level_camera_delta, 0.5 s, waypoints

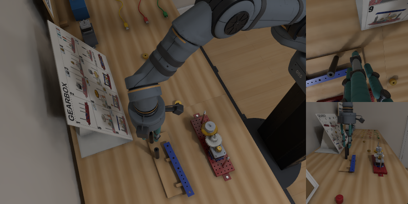R -45 787 319, 0 100 1, -76 0 65, 32. Base. Camera 868, -4 87 49, 100 5 0

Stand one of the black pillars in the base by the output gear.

R500500500500500500468 B500500500
